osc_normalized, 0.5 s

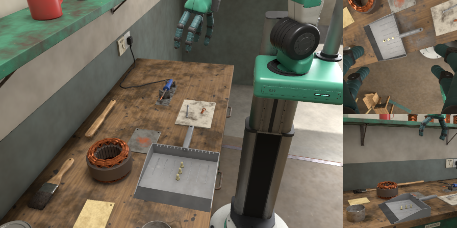R 224 -306 412, 12 -17 -98, -94 30 -17, 102, tips 18 -60 146, 18 59 147, -18 59 147, -18 -59 147. Camera 1055 -160 724, -80 -21 -56, -24 97 -3

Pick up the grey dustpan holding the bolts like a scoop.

[-0.044, -0.028, -0.350, 0.095, -0.144, 0.523, -0.08, 0.000, 0.070, 0.002, 0.000, -0.112, 0.002, 0.000, -0.112, 0.002, 0.000, 0.112, 0.002]
